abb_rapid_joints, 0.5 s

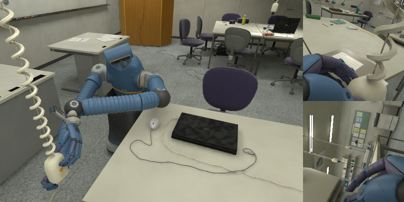R joints 95 1 -54 46 52 18 112, 1144 174 809, 20 80 57, 98 -20 -6, 12, tips 13 23 145, 16 63 143, 6 38 66, -9 36 58. L joints 133 27 -93 73 -140 79 -38, 1129 181 914, 79 -21 -57, -27 -96 -2, 52, tips 17 -15 147, 24 -81 142, 7 -82 142, -11 -77 137. Torso joints 34. Camera 1554 717 1525, -82 -27 -51, -32 95 1
T_ROB_R: MoveAbsJ [95.4,0.5,-54.4,45.8,52.3,17.9,112.5], vmax, fine, tool0;
T_ROB_R: g_MoveTo 12.4;
T_ROB_R: Set_thumb [13.3,22.9,144.8];
T_ROB_R: Set_index [16.1,63.0,142.5];
T_ROB_R: Set_middle [6.3,37.6,65.7];
T_ROB_R: Set_ring [-8.6,35.6,58.0];
T_ROB_L: MoveAbsJ [132.7,26.9,-92.9,73.1,-139.5,79.4,-37.9], vmax, fine, tool0;
T_ROB_L: g_MoveTo 52.0;
T_ROB_L: Set_thumb [17.2,-14.7,146.9];
T_ROB_L: Set_index [23.8,-81.4,142.3];
T_ROB_L: Set_middle [6.8,-82.0,142.4];
T_ROB_L: Set_ring [-10.6,-77.5,137.1];
Set_torso [34.4];

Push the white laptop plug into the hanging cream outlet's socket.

T_ROB_R: MoveAbsJ [94.3,-0.4,-50.0,48.1,53.8,13.3,108.8], vmax, fine, tool0;
T_ROB_R: g_MoveTo 0.0;
T_ROB_R: Set_thumb [16.8,54.6,141.8];
T_ROB_R: Set_index [19.1,30.7,127.3];
T_ROB_R: Set_middle [6.5,37.4,66.6];
T_ROB_L: MoveAbsJ [131.8,26.9,-92.6,73.4,-139.1,78.7,-37.3], vmax, fine, tool0;
T_ROB_L: g_MoveTo 37.2;
T_ROB_L: Set_thumb [15.9,-38.9,146.1];
T_ROB_L: Set_index [21.0,-58.6,137.4];
T_ROB_L: Set_middle [5.9,-67.1,139.4];
T_ROB_L: Set_ring [-10.5,-71.6,136.3];
